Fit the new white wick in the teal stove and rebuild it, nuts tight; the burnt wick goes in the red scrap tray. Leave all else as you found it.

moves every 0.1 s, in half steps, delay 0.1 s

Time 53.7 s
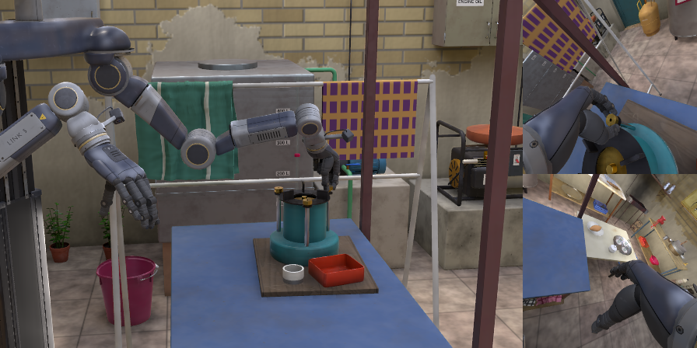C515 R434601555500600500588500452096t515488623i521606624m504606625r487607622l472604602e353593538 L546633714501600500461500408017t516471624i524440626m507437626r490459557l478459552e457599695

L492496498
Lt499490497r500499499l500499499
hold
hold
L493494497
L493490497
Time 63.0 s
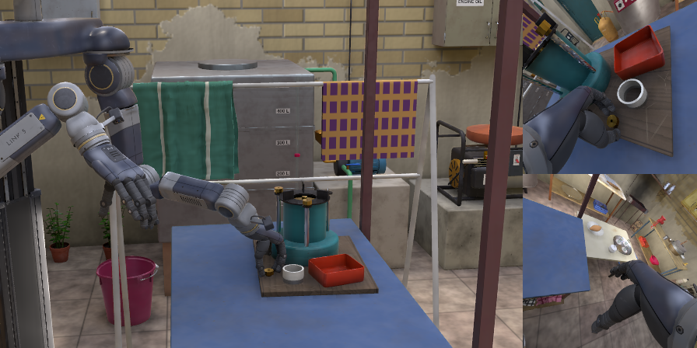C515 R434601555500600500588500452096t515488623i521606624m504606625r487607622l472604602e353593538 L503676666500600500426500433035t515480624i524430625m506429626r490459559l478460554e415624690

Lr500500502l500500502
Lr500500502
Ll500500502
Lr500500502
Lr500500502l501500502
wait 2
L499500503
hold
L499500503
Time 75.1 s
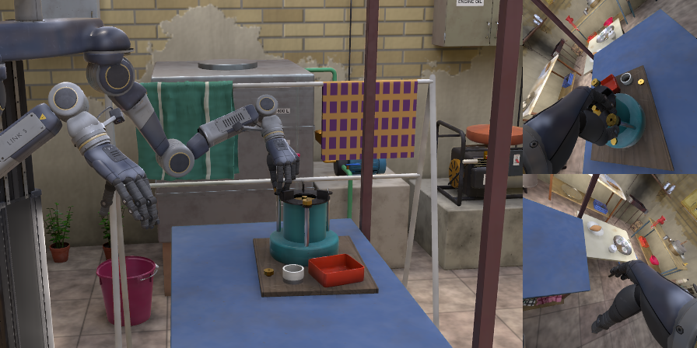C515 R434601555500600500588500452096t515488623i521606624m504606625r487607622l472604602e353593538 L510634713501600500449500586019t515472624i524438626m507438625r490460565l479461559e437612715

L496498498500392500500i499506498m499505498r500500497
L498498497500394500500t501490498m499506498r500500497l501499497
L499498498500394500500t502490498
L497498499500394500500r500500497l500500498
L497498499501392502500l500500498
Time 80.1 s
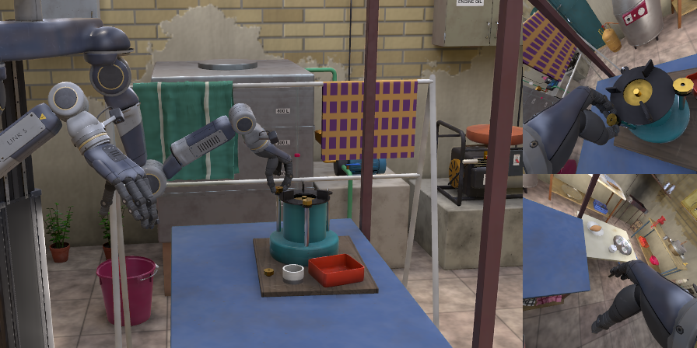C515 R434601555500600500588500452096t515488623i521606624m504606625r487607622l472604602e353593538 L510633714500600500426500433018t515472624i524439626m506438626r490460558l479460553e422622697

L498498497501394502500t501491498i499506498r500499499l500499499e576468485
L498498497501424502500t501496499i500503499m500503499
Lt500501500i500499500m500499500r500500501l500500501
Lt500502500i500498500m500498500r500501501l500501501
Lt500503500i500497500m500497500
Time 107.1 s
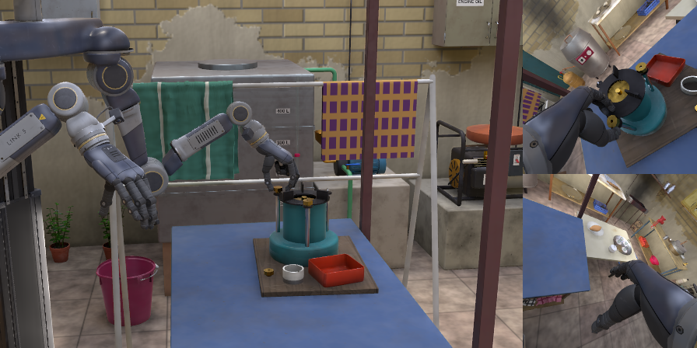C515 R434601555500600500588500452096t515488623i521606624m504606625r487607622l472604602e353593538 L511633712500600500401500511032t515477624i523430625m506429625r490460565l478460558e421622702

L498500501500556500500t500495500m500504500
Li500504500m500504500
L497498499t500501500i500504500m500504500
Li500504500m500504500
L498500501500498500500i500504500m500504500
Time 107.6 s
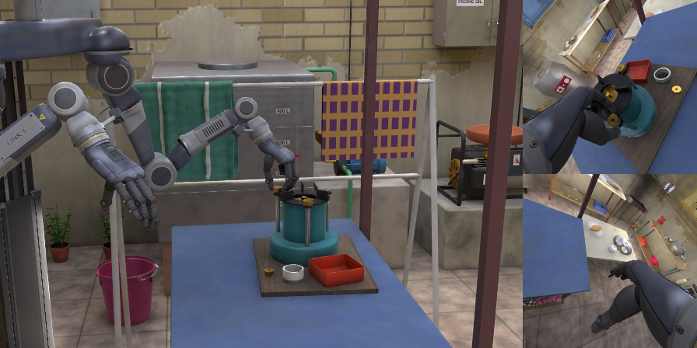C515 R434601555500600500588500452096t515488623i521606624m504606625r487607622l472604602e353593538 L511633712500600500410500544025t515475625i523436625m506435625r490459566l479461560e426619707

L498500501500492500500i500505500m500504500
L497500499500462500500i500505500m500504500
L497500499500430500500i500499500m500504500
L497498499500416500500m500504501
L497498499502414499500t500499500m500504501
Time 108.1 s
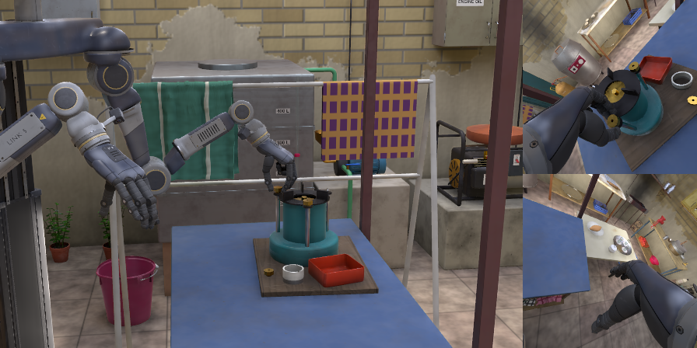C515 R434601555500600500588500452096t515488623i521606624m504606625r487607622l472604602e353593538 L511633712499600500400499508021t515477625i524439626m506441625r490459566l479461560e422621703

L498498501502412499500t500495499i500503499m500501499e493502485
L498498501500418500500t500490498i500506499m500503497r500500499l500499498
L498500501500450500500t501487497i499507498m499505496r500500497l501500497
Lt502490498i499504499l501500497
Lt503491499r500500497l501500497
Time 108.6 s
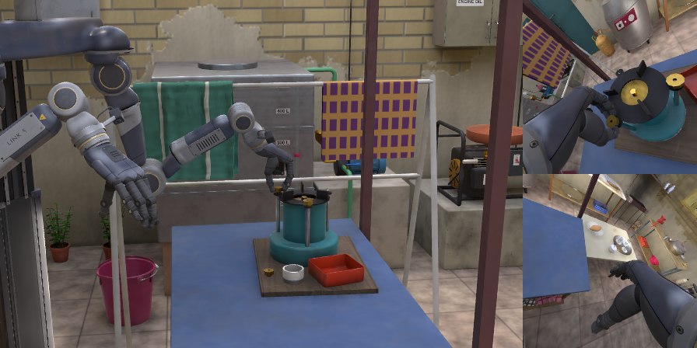C515 R434601555500600500588500452096t515488623i521606624m504606625r487607622l472604602e353593538 L511633712500600500415500448018t513474624i524442625m506440625r490459564l479461558e421622699

L498498501500500500500t504490498r500500497
Lt504489498i499504499m500507498l500500498
L498494501r500500497l500500498
L498490501l500500498
Lm500507497r500499497l500499498
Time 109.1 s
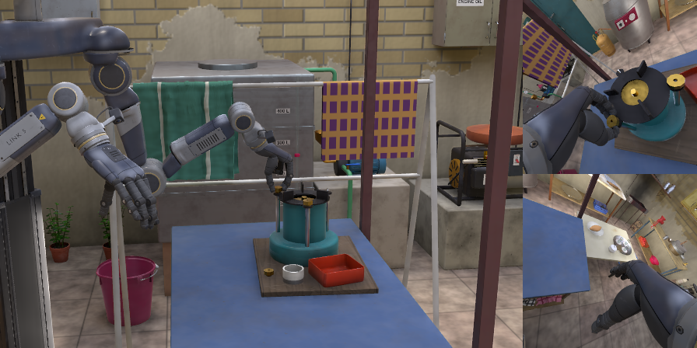C515 R434601555500600500588500452096t515488623i521606624m504606625r487607622l472604602e353593538 L511632712499600500415499448018t514474624i523442625m506440626r490460560l479461554e421622699

hold
hold
L497496499t502490498m499505498r500499498l500499499
Lt500492498i500503499m499503498
Lr499499499l500499499
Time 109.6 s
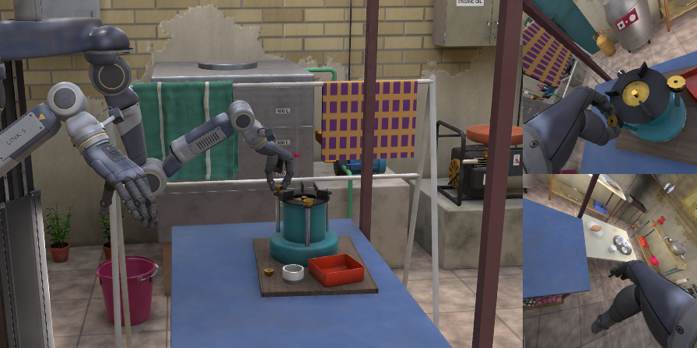C515 R434601555500600500588500452096t515488623i521606624m504606625r487607622l472604602e353593538 L511631712500600500415500448018t516475625i523442625m506441625r490458557l478459552e422622699

Lm500503499r499499499
hold
L497488499
L497470499
L496462505
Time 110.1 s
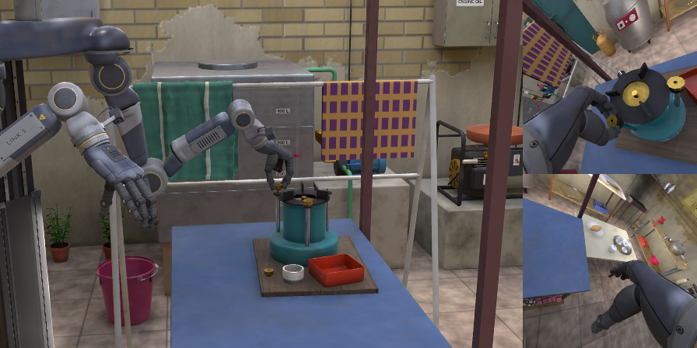C515 R434601555500600500588500452096t515488623i521606624m504606625r487607622l472604602e353593538 L511630712500600500415500448018t516474624i524441625m506440626r490458556l478459551e422621699

L492470517
L484496534500504500500
L474528552500508500500
L467556564500508500500
L467574564499508498500
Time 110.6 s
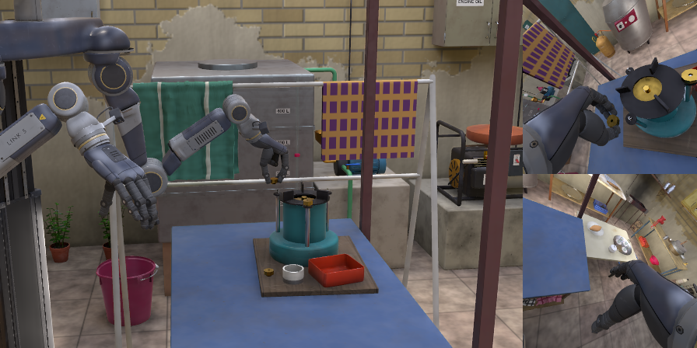C515 R434601555500600500588500452096t515488623i521606624m504606625r487607622l472604602e353593538 L507630721499600500413500451018t516474624i524441625m506440626r490458556l478459551e421622700

L473590550499506498500t499491498i499505498
L483600530500504500500t499489498m500505498
L491606513
L496608505t501489497
L498600501i499505498
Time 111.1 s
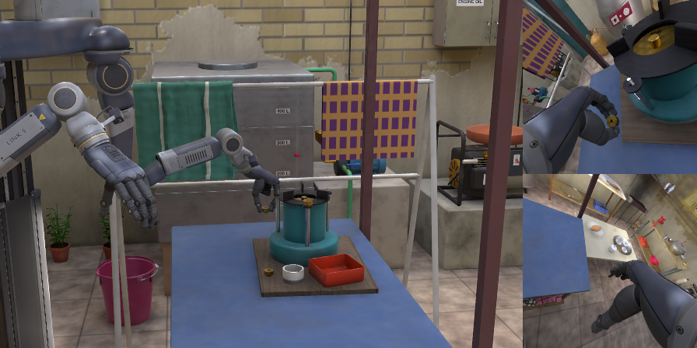C515 R434601555500600500588500452096t515488623i521606624m504606625r487607622l472604602e353593538 L502657730499600500411499455018t515474624i524442625m506440626r490458556l478459551e408625696

L497586499
L497566499
L498542501
L498522501t500495499i499503499m500503499
Lt500500501i500500501m500501500
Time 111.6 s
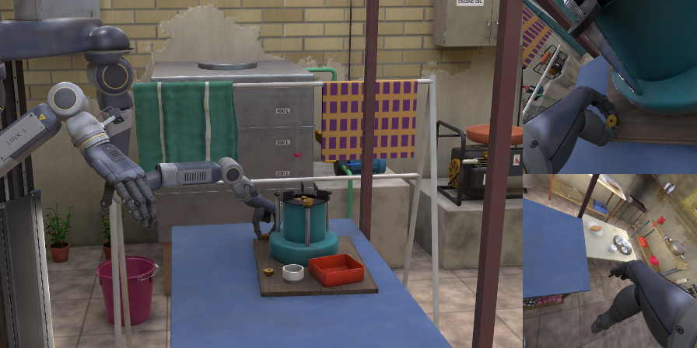C515 R434601555500600500588500452096t515488623i521606624m504606625r487607622l472604602e353593538 L502675730500600500411500454018t515474624i524442625m506440626r490458556l478459551e404625694

Lt500501500i500498500m500498500
Lt500502500i500497500m500497500
Lt500503499i500496499m500496499
Lt500506500i500490500m500490500r500501502l500501502
Lt500504500m500491500r501503503l500501504
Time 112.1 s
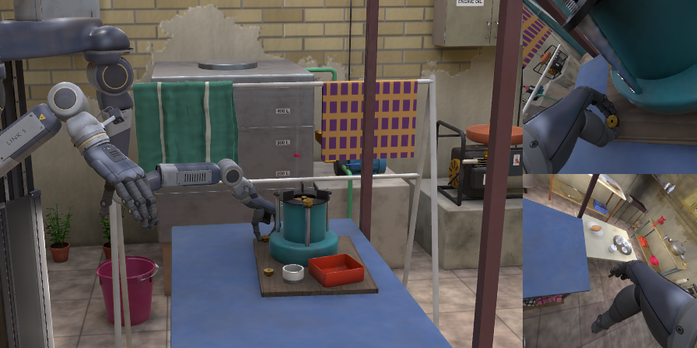C515 R434601555500600500588500452096t515488623i521606624m504606625r487607622l472604602e353593538 L502676730500600500411500454025t515477624i524438625m506436626r490458556l478459551e404625694

Lt501500500i500493501m500494500r500502506l500501503
Lr500501504l501501505
Lt500498500r500500503
Lr500500502l501501504
Lr500500502l500500502
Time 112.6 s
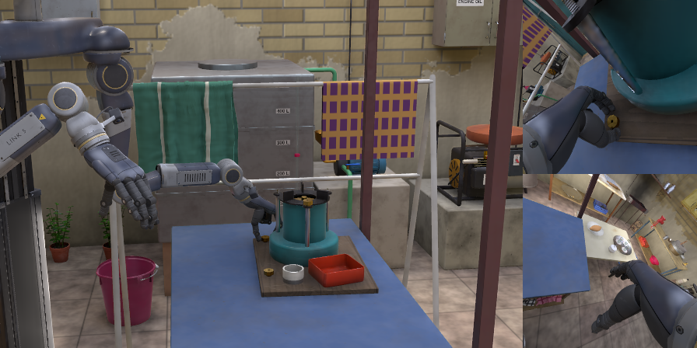C515 R434601555500600500588500452096t515488623i521606624m504606625r487607622l472604602e353593538 L502676730500600500411500454034t515478624i524429626m506428626r490460563l479461558e404625694

Lr500500502
Lr500500502l500500501
Lr500500502
L498486501
L498460501
L498430501
L500406500
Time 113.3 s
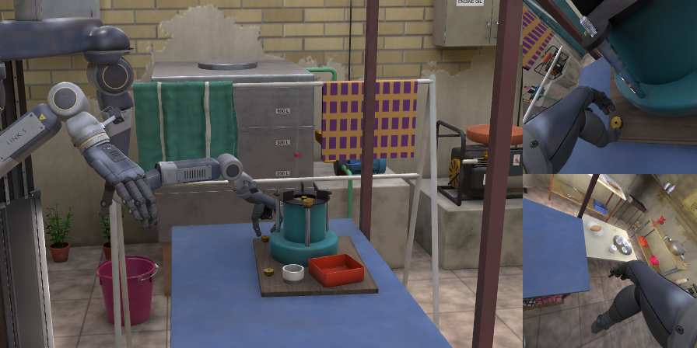C515 R434601555500600500588500452096t515488623i521606624m504606625r487607622l472604602e353593538 L502670730500600500411500454034t515478624i524429626m506428626r490460566l478461560e404625694

L500394500
L498390501
L499392498500504500500
L504394491500512500500e544492529
L508408483500522500500e546490532
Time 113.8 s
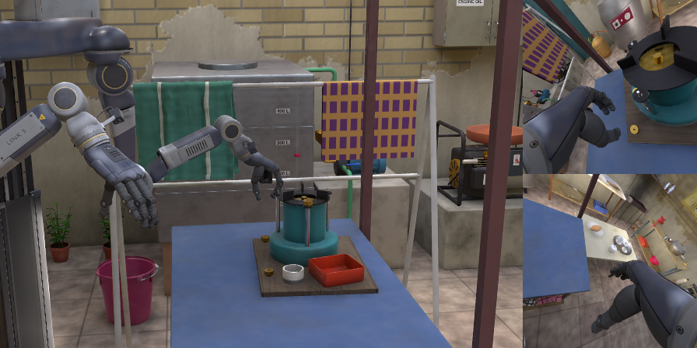C515 R434601555500600500588500452096t515488623i521606624m504606625r487607622l472604602e353593538 L502641729500600500410500457034t515478624i524429626m506428626r490460566l478461560e411624697

L511432476498530501500e540488527
L515456472498536501500t500502500i500498500m500498500
L515470472500538500500
L514480470500538500500i500498500
L514486470500538500500
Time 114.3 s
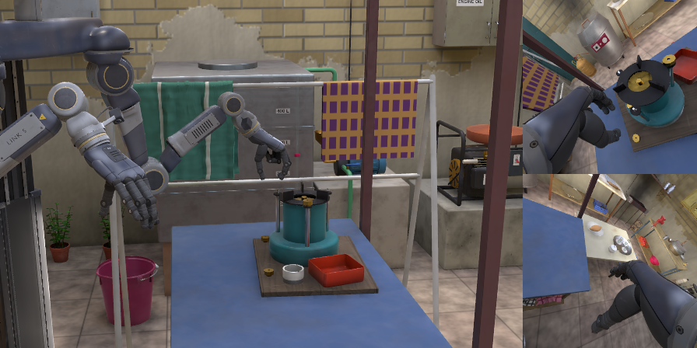C515 R434601555500600500588500452096t515488623i521606624m504606625r487607622l472604602e353593538 L506626722500600500401500486037t515480624i524427626m506427626r490460566l478461560e421621704

L516490469500538500500
L516494469500538500500
L516496469497538499500
L514496470497536499500
L514496470500536500500
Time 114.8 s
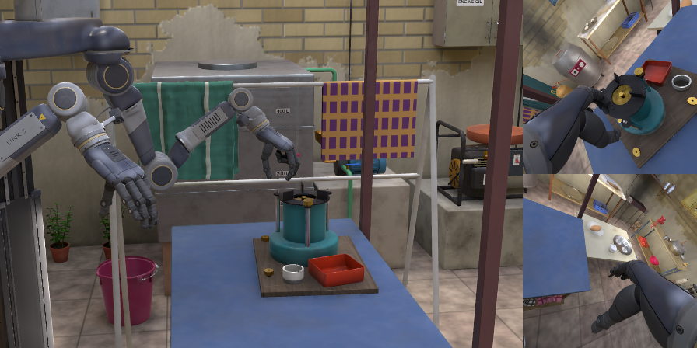C515 R434601555500600500588500452096t515488623i521606624m504606625r487607622l472604602e353593538 L511624713500600500403500523038t515480624i524427626m506427626r490460566l478461560e426619707

L514496470500538500500
L514496470499538498500
L514496470499538498500
L516496469500538500500
L516498469500538500500
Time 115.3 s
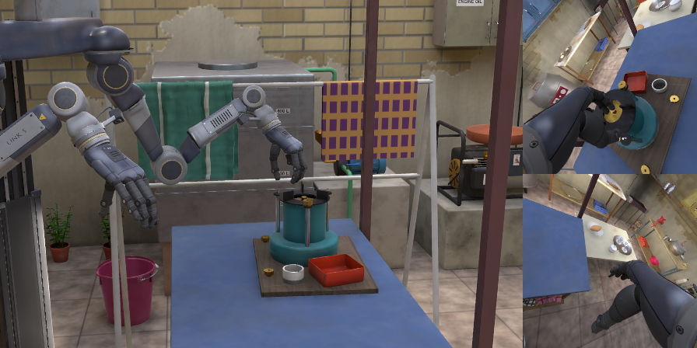C515 R434601555500600500588500452096t515488623i521606624m504606625r487607622l472604602e353593538 L516624705500600500417500556038t515480624i524427626m506427626r490460566l478461560e433615709

L514498470500536500500
L514496470500536500500
L514496470499538498500
L514496470499538498500
L514496470500538500500
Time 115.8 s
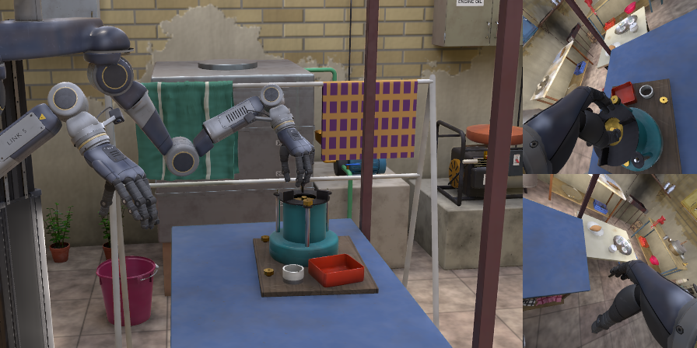C515 R434601555500600500588500452096t515488623i521606624m504606625r487607622l472604602e353593538 L521623696500600500443500582038t515480624i524427626m506427626r490460566l478461560e442610711

L516496469500538500500
L516496469500536500500
L513496468500536500500
L514496470500538500500
L514496470500538500500
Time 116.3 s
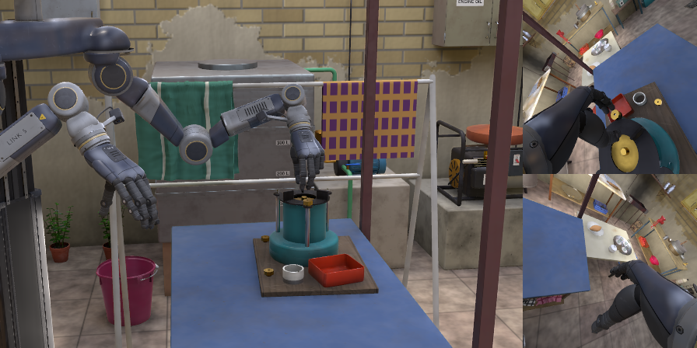C515 R434601555500600500588500452096t515488623i521606624m504606625r487607622l472604602e353593538 L525623688500600500476500597038t515480624i524427626m506427626r490460566l478461560e452601711

L512504474499532498500
L507518481499522498500
L502518489500514500500
L500508496
hold
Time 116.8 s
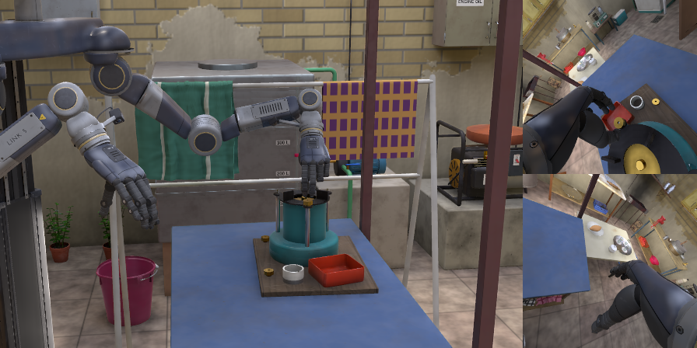C515 R434601555500600500588500452096t515488623i521606624m504606625r487607622l472604602e353593538 L528626682500600500499500600038t515480624i524427626m506427626r490460566l478461560e459594709

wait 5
L497498499
hold
hold
L497514499
L498532501t500497500i500503500m500503500
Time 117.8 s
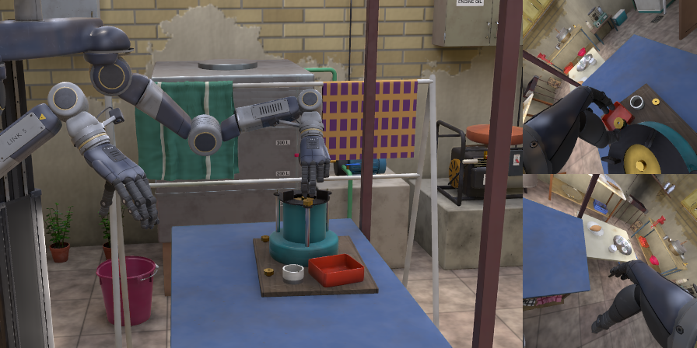C515 R434601555500600500588500452096t515488623i521606624m504606625r487607622l472604602e353593538 L528626682500600500498500600038t515480624i524427626m506427626r490460566l478461560e459594709

L497536502t501494499i500503499m500503499
L498530501t500497500i500502500m500503500
L497516499t501494499i500503499m500503499l501500499
L497504499t500501500i500500501m500501500l501500500
Lm500499500
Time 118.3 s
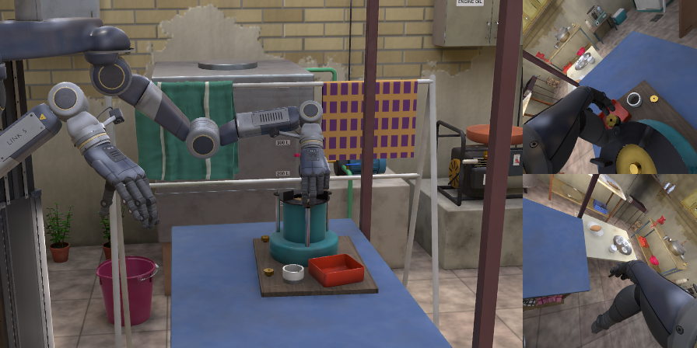C515 R434601555500600500588500452096t515488623i521606624m504606625r487607622l472604602e353593538 L528634682500600500498500600029t515475624i524431625m506431625r490460566l479461559e457596708

Lt500503501i500503501m500503501
Li500506500m500504501
Li500507499m500505500
Li500507499m500506499
Li500506500m500506500
Li500505500m500505500
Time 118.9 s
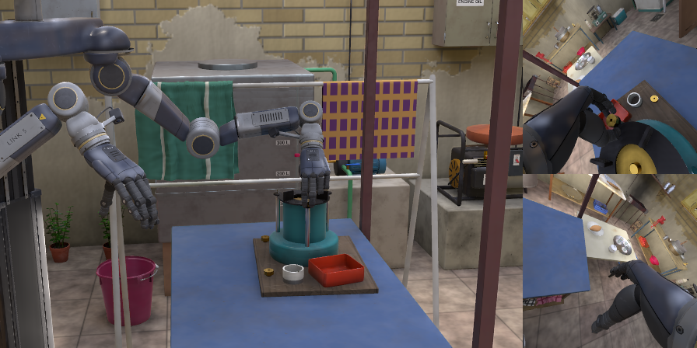C515 R434601555500600500588500452096t515488623i521606624m504606625r487607622l472604602e353593538 L528634682500600500498500600026t515478625i524437625m506436625r490460566l479461560e457596708

Li499500500m500505500
Lt500495499i499502499m500502499
Lt501488497i499505498m500504497r500499498l500500498
Lt501482496i499508497m500507496r500500497l500500497
L497498502498494501500t501484496i499508497
